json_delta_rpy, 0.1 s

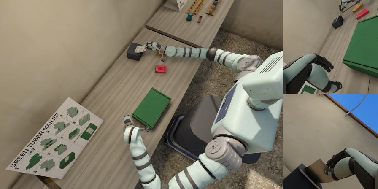R 711 -264 125, 84 16 -52, 51 10 86, 0, tips 13 36 103, 19 43 104, 4 44 105. L 492 302 144, 0 0 -100, -86 50 0, 39, tips 13 -14 105, 18 -65 105, 4 -66 106. Base. Camera 320 385 937, 24 -32 -92, -85 -52 -4

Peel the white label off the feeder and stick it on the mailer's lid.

{"right": {"position": {"x": -7.5, "y": -0.3, "z": 16.7}, "rotation": {"roll": -0.2, "pitch": -0.6, "yaw": -0.1}}, "left": {"position": {"x": 0.4, "y": 0.0, "z": -0.2}}}
